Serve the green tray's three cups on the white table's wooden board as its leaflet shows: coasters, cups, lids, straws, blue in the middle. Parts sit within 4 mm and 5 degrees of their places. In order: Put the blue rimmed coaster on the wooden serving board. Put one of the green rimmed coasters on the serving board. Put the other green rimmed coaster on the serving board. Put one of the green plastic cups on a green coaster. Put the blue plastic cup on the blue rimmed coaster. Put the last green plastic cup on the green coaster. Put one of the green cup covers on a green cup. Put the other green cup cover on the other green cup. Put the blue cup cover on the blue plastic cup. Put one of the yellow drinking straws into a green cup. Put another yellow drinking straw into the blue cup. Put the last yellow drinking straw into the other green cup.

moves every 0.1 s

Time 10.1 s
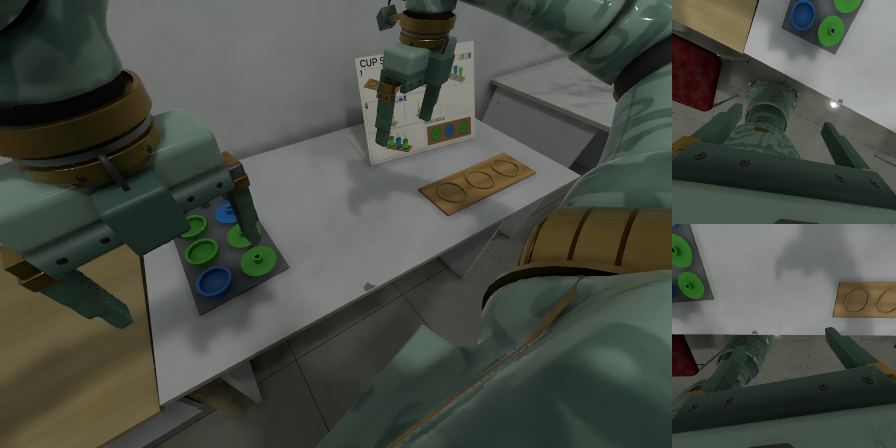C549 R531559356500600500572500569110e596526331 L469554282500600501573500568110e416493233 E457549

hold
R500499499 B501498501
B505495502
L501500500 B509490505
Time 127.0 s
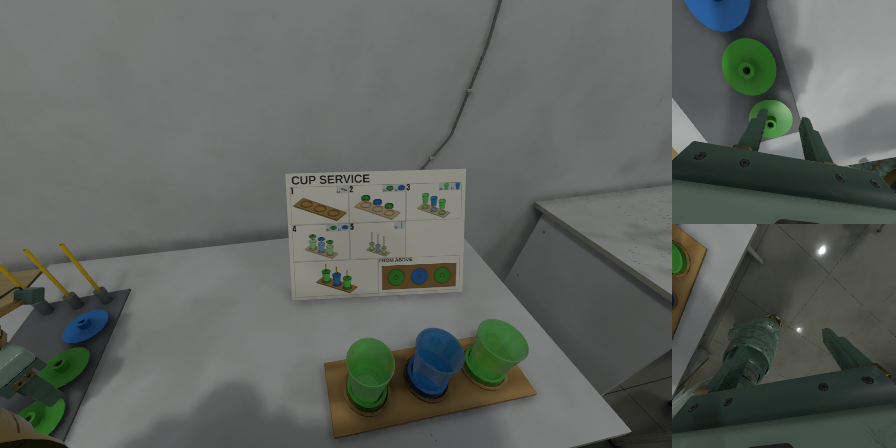C537 R601578239500600500588500452102e630545176 L382619291501600500596499471045e374542223 E527537

L485499489e502479495
L493503495e500488501
L498506498e499494504
L500504500e499495505
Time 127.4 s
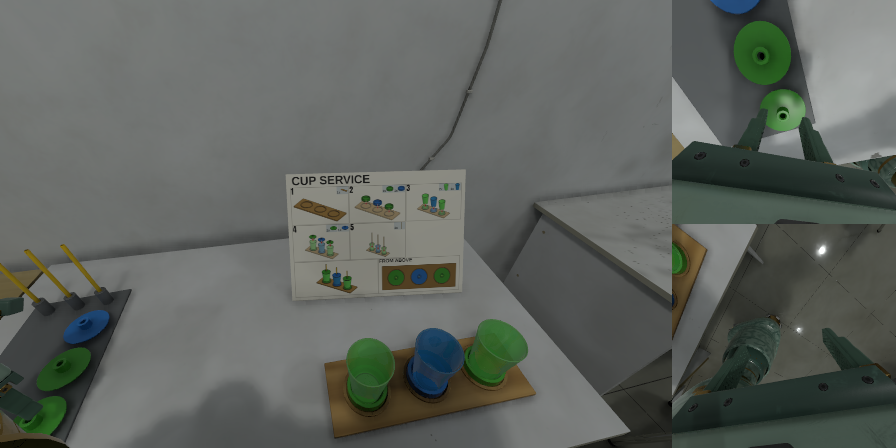C537 R601578239500600500588500452102e630545176 L378621288500600500596500471045e375536223 E527537

L500502500e499494504
hold
hold
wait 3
L501500500
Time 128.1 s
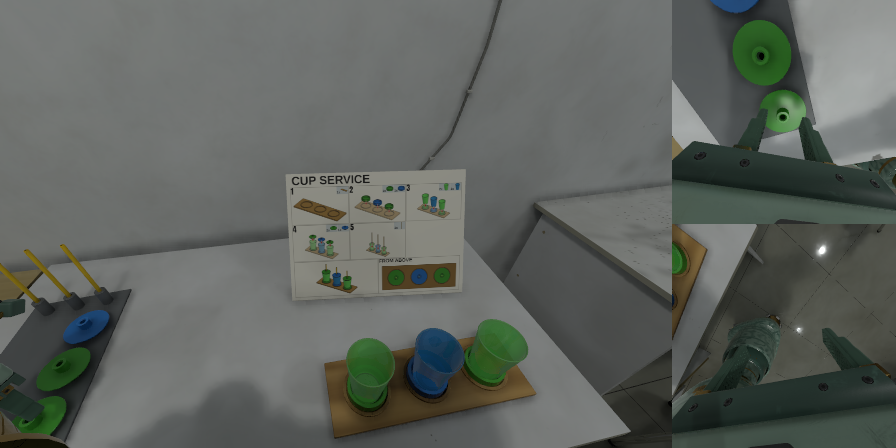C537 R601578239500600500588500452102e630545176 L378621288500600500596500471045e374534224 E527537

hold
hold
hold
L500504497
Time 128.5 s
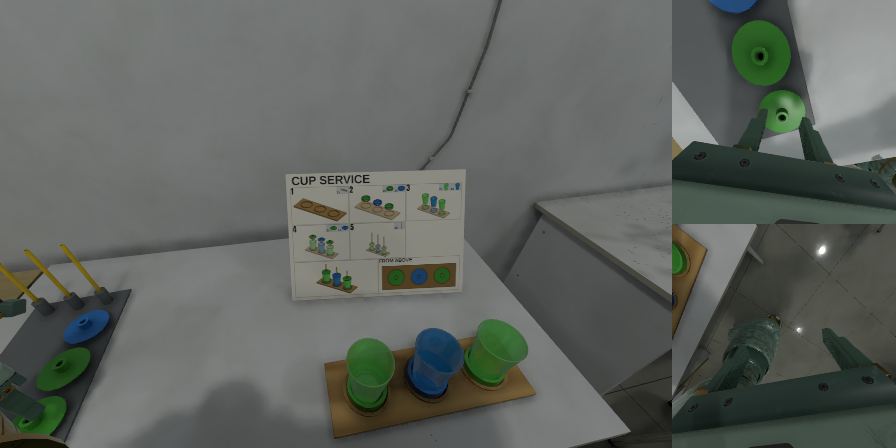C537 R601578239500600500588500452102e630545176 L379621288500600500596500471045e374534224 E527537

L499510495e500497502
L498514495e499494507
L498516496e497495509
L499513498e497497509
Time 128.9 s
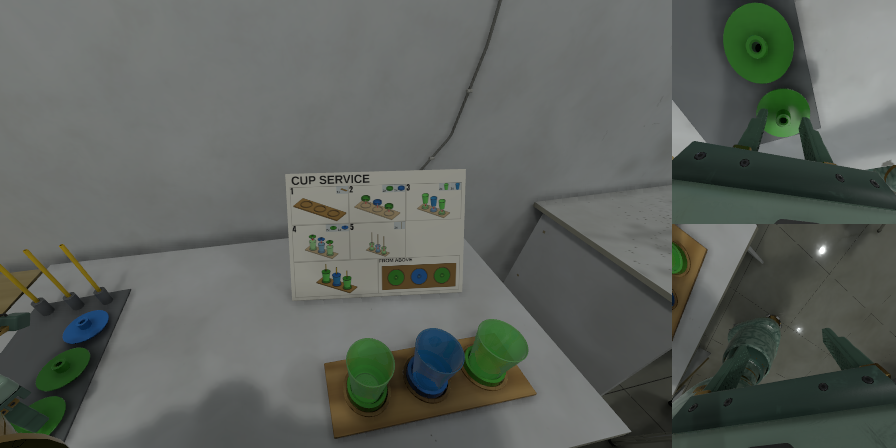C537 R601578239500600500588500452102e630545176 L378628286501600500596499471045e374533226 E527537

L500509499500500500468e498497508
L500505500e499496507
L500502500e499495506
hold
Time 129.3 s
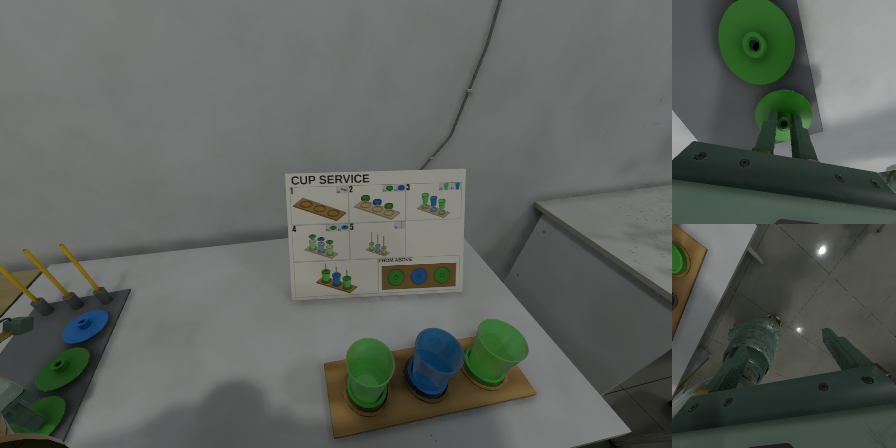C537 R601578239500600500588500452102e630545176 L378629286501600500596499471020e373531229 E527537

hold
L500501500500500500493
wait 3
L500493500500500500490e501489503
L502486501e502480506
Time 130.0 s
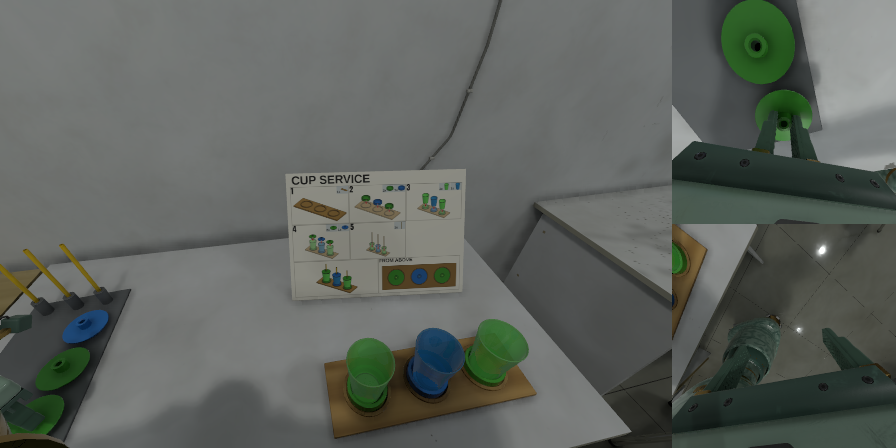C537 R601578239500600500588500452102e630545176 L378627286500600500596500471019e373528230 E527537

L511484508
L521485516500500501500
L532488523500501501500
L540491527500502500500e494502533
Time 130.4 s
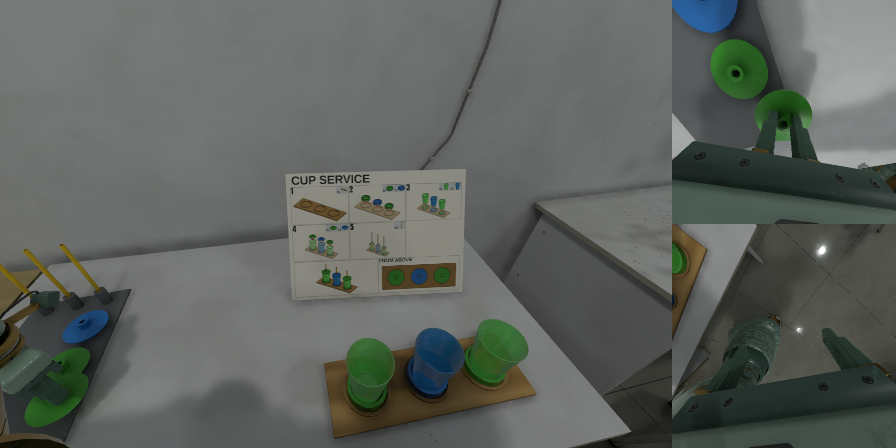C537 R601578239500600500588500452102e630545176 L387622293499600500596501471019e372523238 E527537

L543492528500503500500e493508535
L544492527500503500500e495509539
L545492526500503499500e497510541
L546493525500503499500e500513544
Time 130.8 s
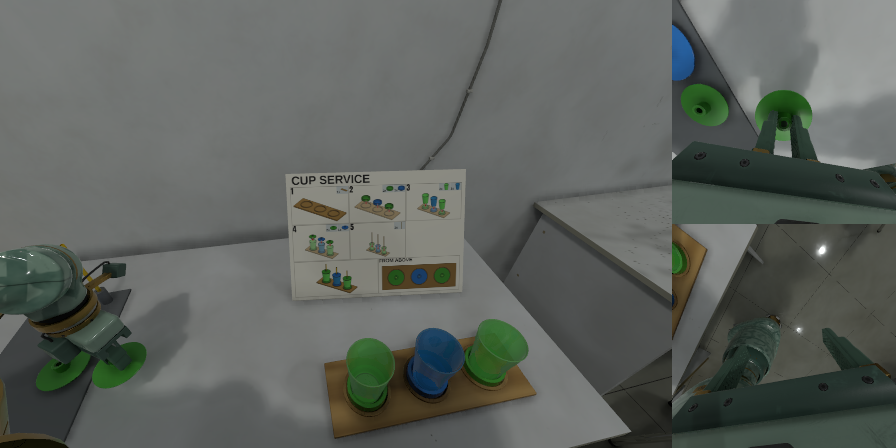C537 R601578239500600500588500452102e630545176 L406618305499600500594501467019e370527255 E527537

L546492523500503500500e503514546
L547491521500503500500e505517545
L548490518
L549489516500502500500
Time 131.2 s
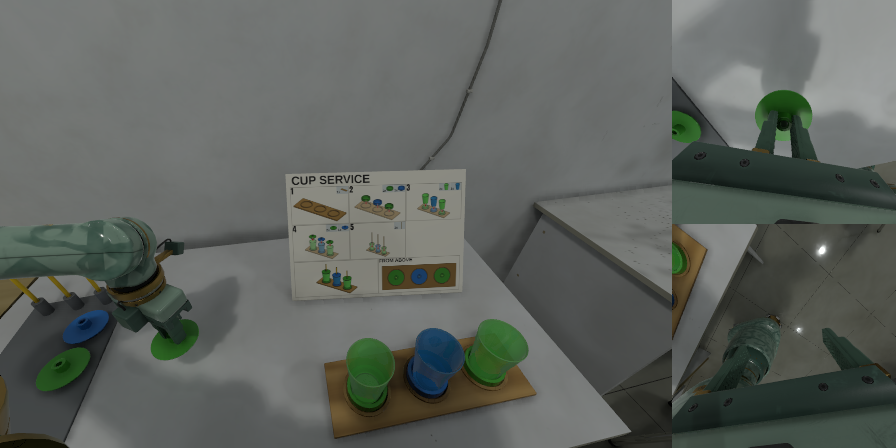C537 R601578239500600500588500452102e630545176 L430614316499600500593501463019e373534276 E527537

L549489513500503500500
L550488511500504499500
L550487508500503499500
L550487505500503500500
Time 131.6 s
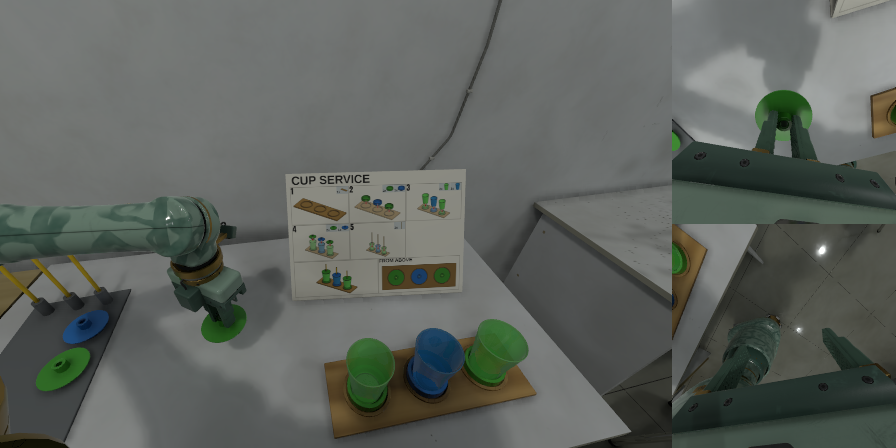C537 R601578239500600500588500452102e630545176 L450610320500600500591500459019e383545296 E527537

L550486502501503500500
L550486499501503500500e541512540
L550486496500503500500
L551486495500503500500
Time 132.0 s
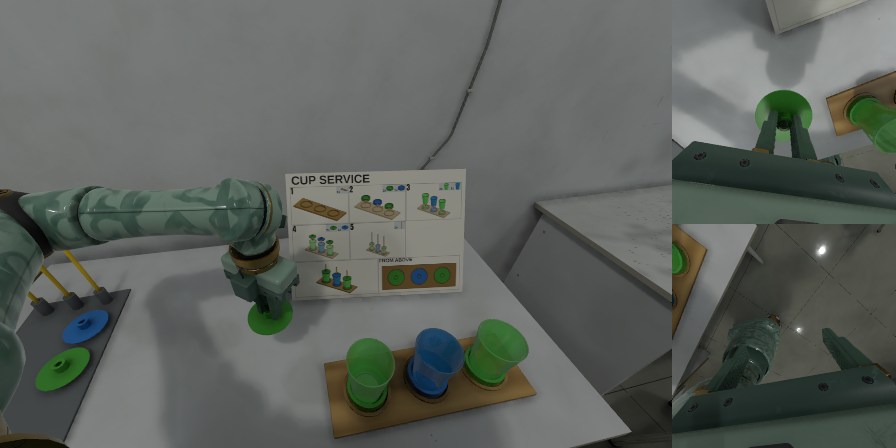C537 R601578239500600500588500452102e630545176 L475603320499600500589501454019e401551315 E527537

L551487493500503500500
L550487492500502499500
L550488491500502499500
L550489491500503499500
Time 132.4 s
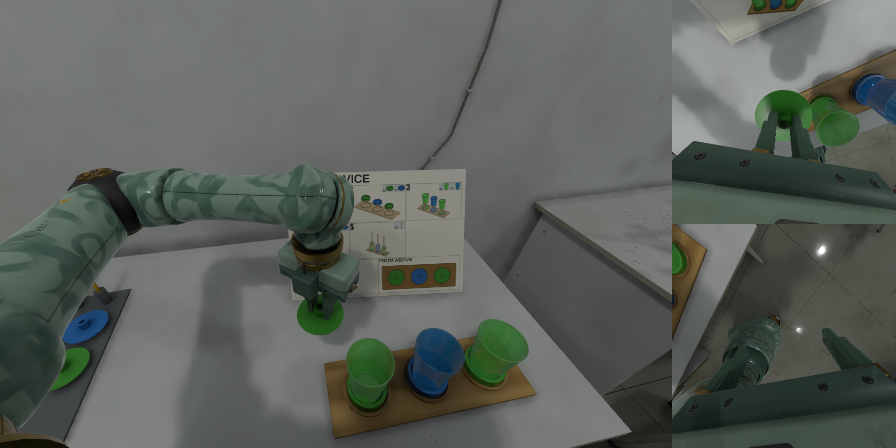C537 R601578239500600500588500452102e630545176 L498598317499600500587501451019e424549327 E527537

L550490491500503499500
L550491492500503499500
L551491493500503499500
L552492493500503499500
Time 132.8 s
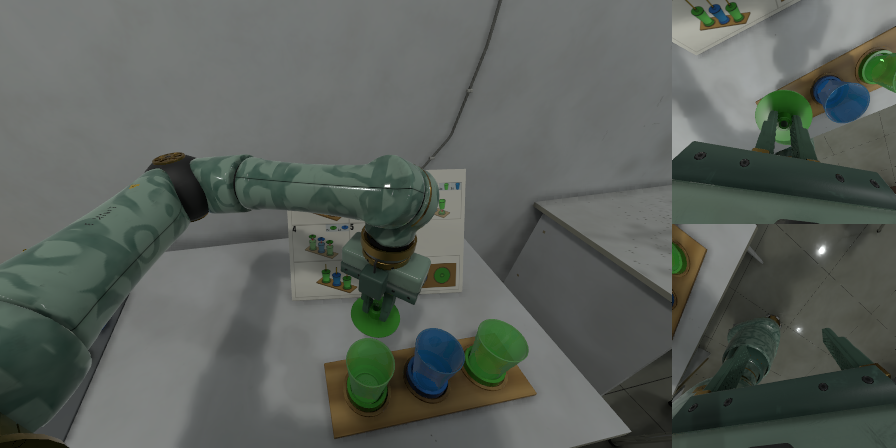C537 R601578239500600500588500452102e630545176 L520594314499600500585501447019e449545330 E527537

L552493494500503499500
L552494495500503499500e549499491
L551495496500502499500e548502487
L552495497500502499500e546501484
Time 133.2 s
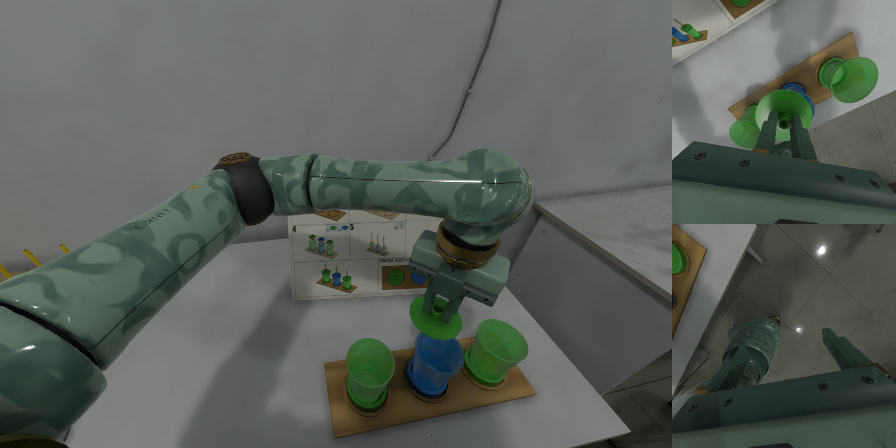C537 R601578239500600500588500452102e630545176 L541592312498600500583501444019e472544326 E527537

L552496497500503498500e547500480
L551496497e546501476
L547496497501501498500
L541498498501501499500
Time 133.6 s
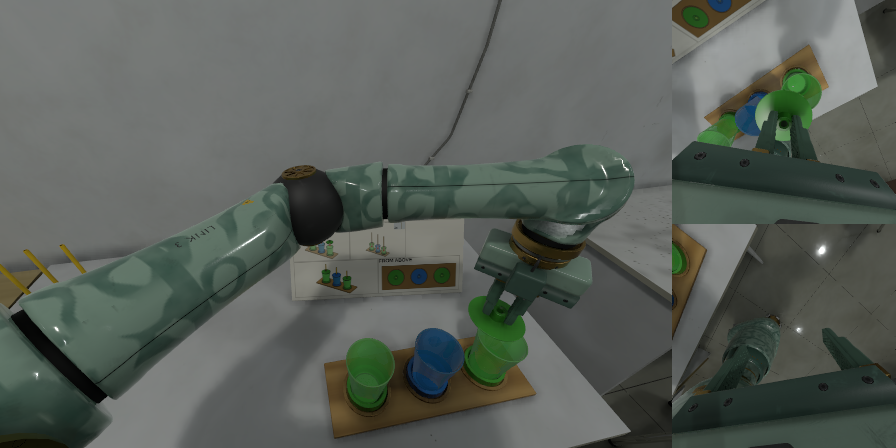C537 R601578239500600500588500452102e630545176 L566590311499600500581501442019e493543316 E527537

L530498499
L518499500
L508503501500500498500
L502506501
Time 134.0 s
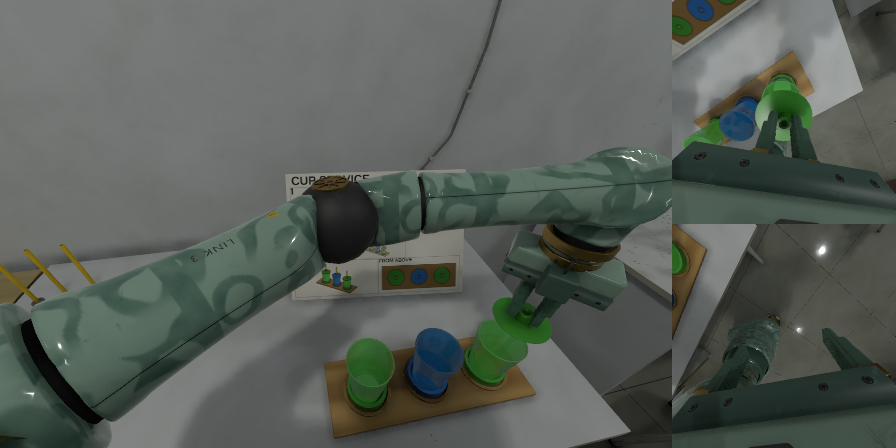C537 R601578239500600500588500452102e630545176 L573590310500600500581500441019e502543308 E527537

L499505501
hold
hold
hold
L499508501
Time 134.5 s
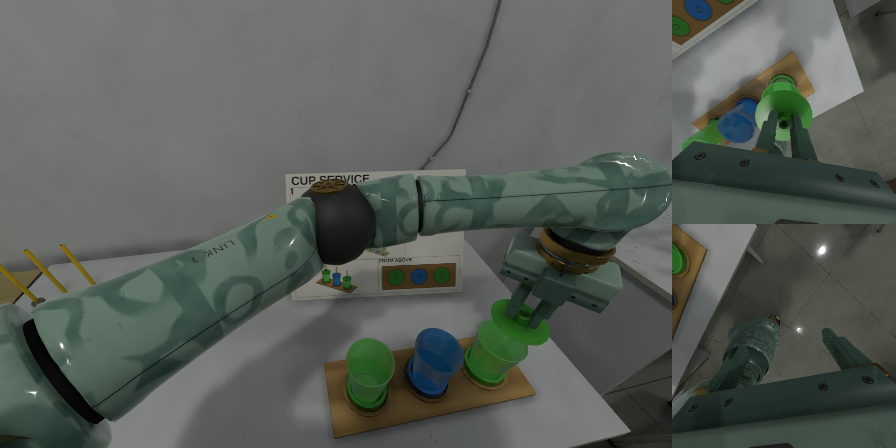C537 R601578239500600500588500452102e630545176 L573591310500600500581500441019e501544309 E527537

L498517503
L498520503
L498520502
L498517501
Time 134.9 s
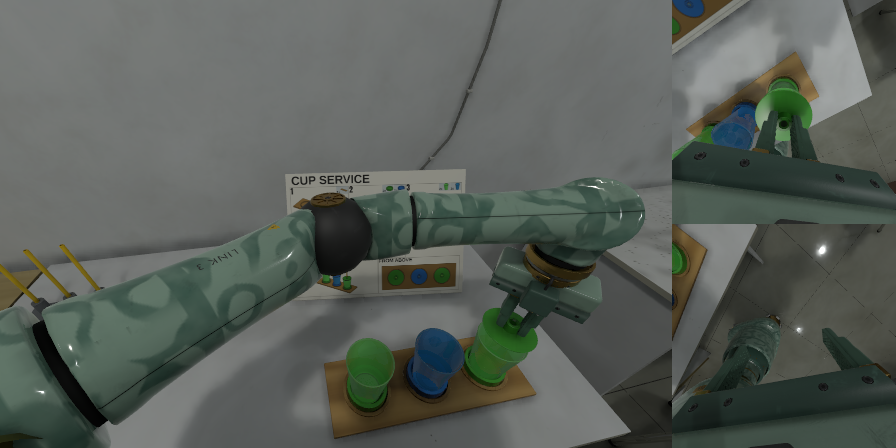C537 R601578239500600500588500452102e630545176 L572600312500600500581500441019e500549309 E527537

L499513500
L500510500
L500508500
L499504500
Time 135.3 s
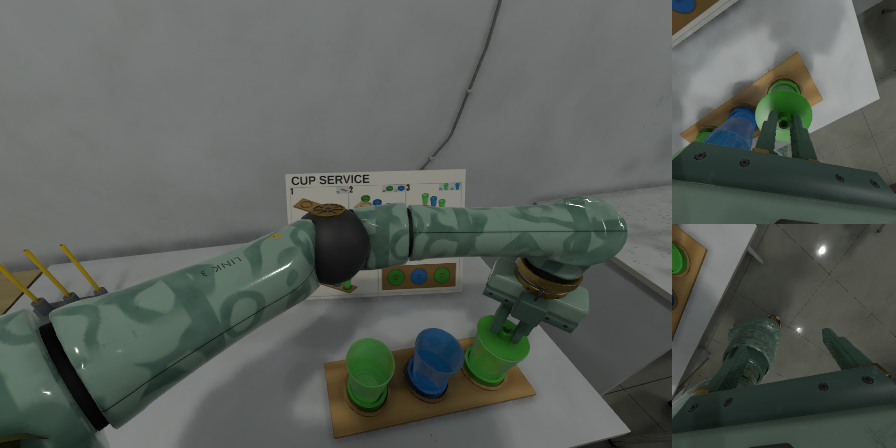C537 R601578239500600500588500452102e630545176 L572605312500600500581500441019e500552309 E527537

L499501500
hold
hold
L500500499500500500515
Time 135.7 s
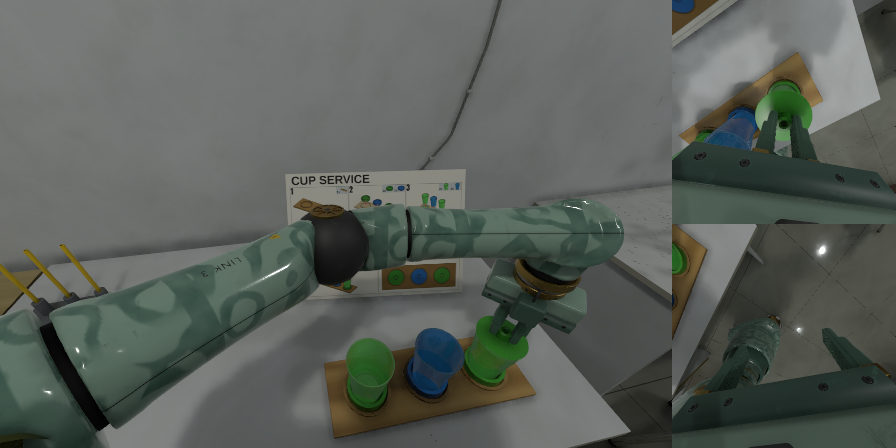C537 R601578239500600500588500452102e630545176 L572605312500600500581500441020e500552309 E527537

hold
hold
hold
L499496500
L499490500
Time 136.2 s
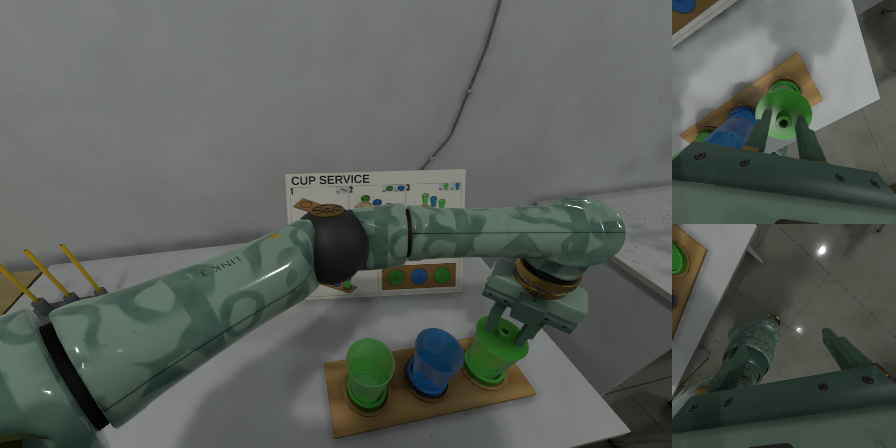C537 R601578239500600500588500452102e630545176 L572605312500600500581500441034e500552309 E527537

L500484500
L500480499
L491480502
L477482508
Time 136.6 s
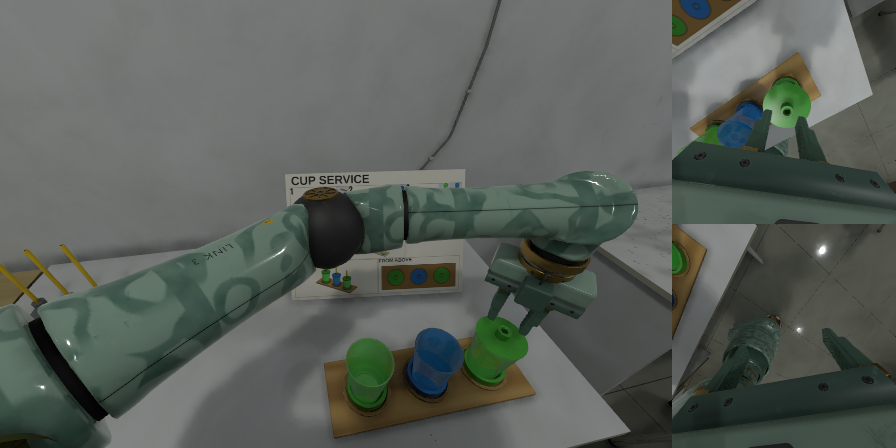C537 R601578239500600500588500452102e630545176 L570597312500600500581500441034e498547311 E527537

L464490515500500501511
L455498521
L451504524
L450508525e451512522
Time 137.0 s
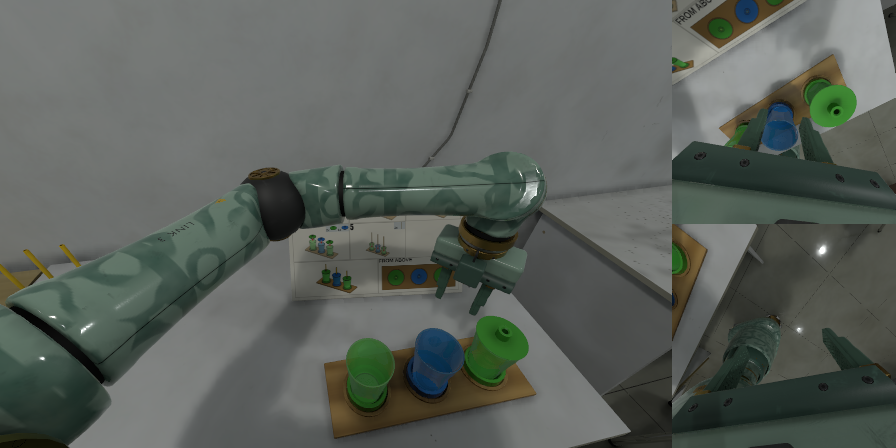C537 R601578239500600500588500452102e630545176 L550596322500600501581500441045e481547323 E527537

L449509521
L447509516
L446508510
L445508504
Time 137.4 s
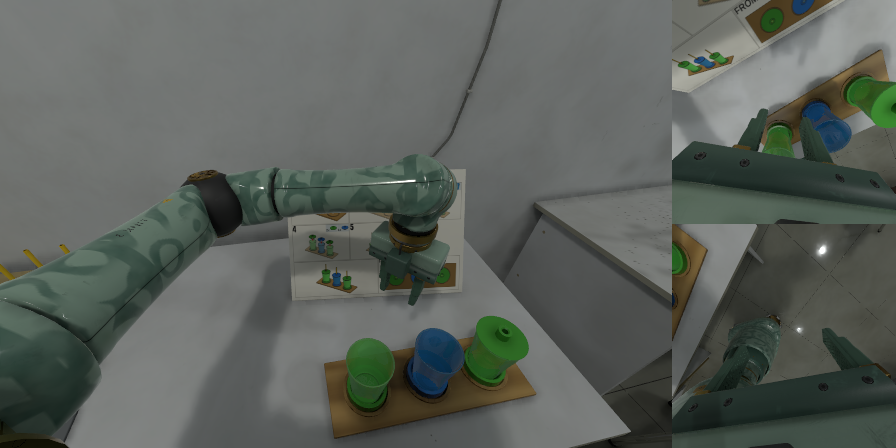C537 R601578239500600500588500452102e630545176 L527599327500600501581500441045e458551329 E527537

L444508501
L444507499e445507498
L444506497
L445507496
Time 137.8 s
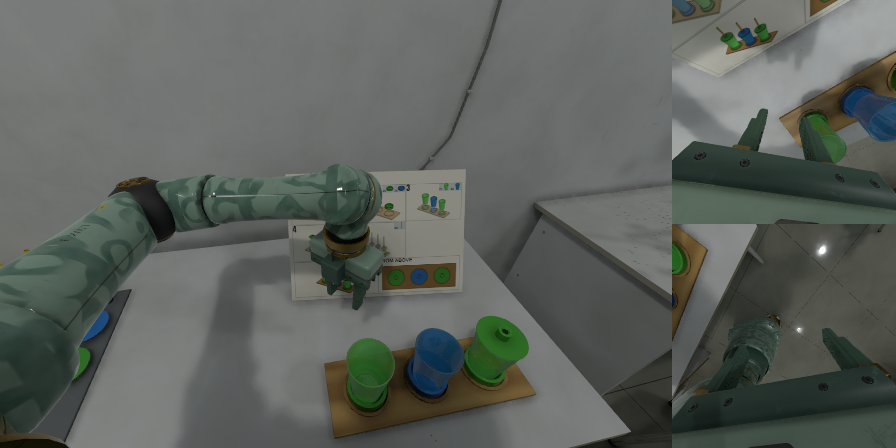C537 R601578239500600500588500452102e630545176 L502602327500600501581500441045e434553328 E527537

L445507495
L444506494
L444506493499500500500
L445507493
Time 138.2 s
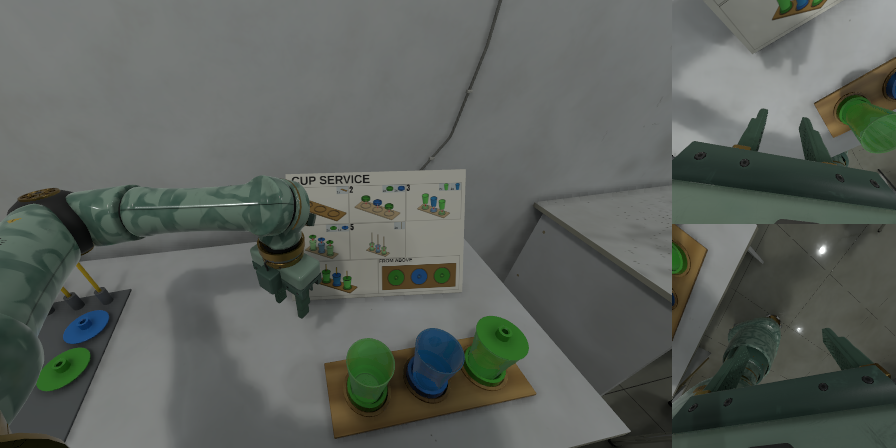C537 R601578239500600500588500452102e630545176 L481605324500600500581500441045e409553320 E527537

L445507493
L444507493
L445506493
L445506493
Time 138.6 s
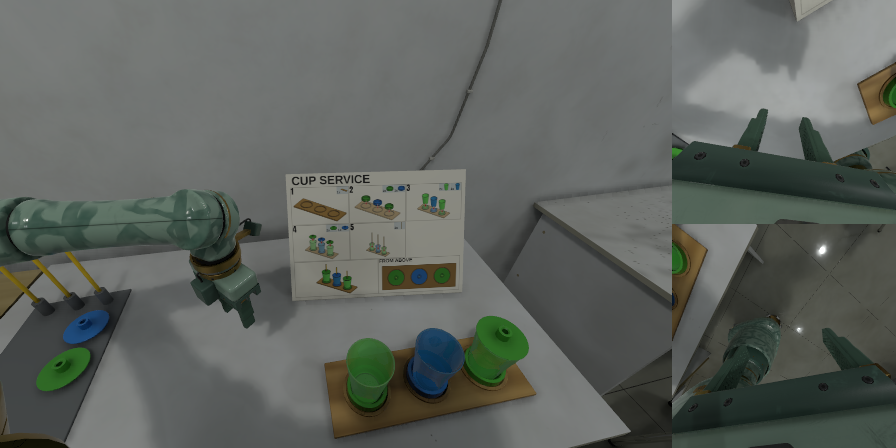C537 R601578239500600500588500452102e630545176 L454608321500600500581500441045e388548303 E527537

L445506493500499500500
L446506492
L446506492
L446506492e484477452
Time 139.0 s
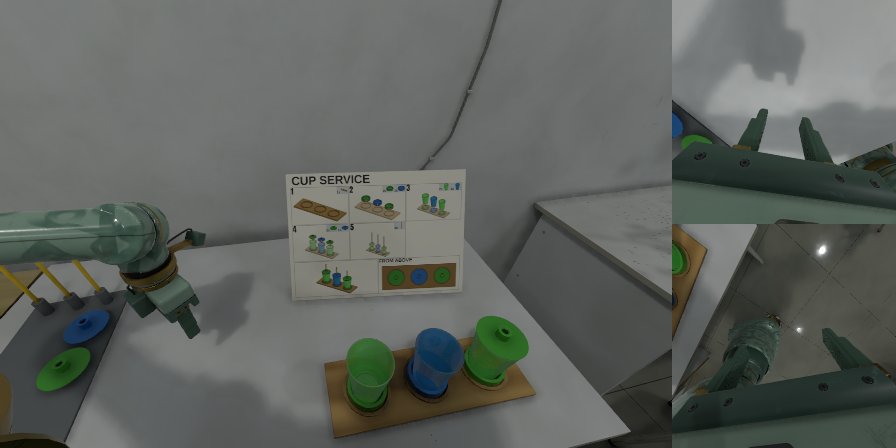C537 R601578239500600500588500452102e630545176 L430611317500600500581500441045e374535280 E527537

L446506492e488481454
L446506493e492484457
L446506492e495487461
L446507492e497491465
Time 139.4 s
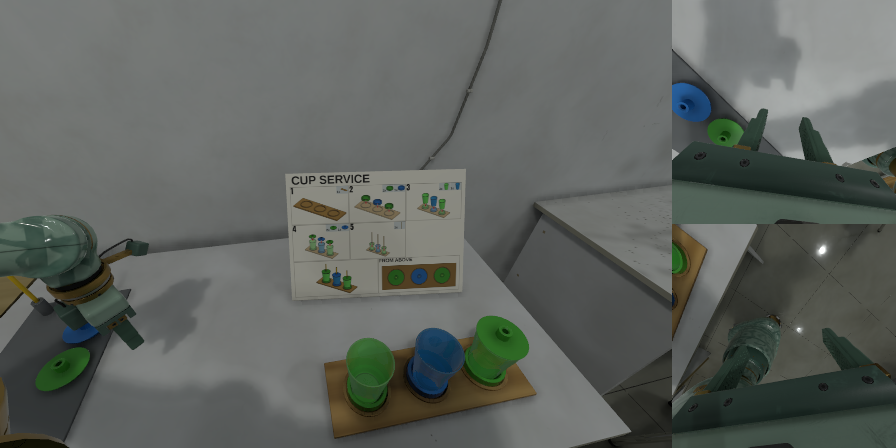C537 R601578239500600500588500452102e630545176 L405613313500600500581500441045e370528261 E527537

L447506492e498494468
L447506491
L449507491
L452507492501500500500
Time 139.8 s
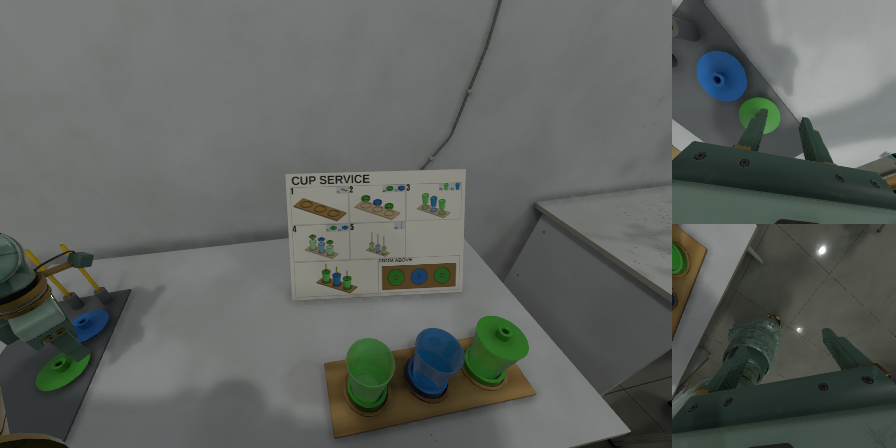C537 R601578239500600500588500452102e630545176 L382617309500600499581499441045e370526249 E527537

L461505494e500505486
L475502496
L487503498
L495505499
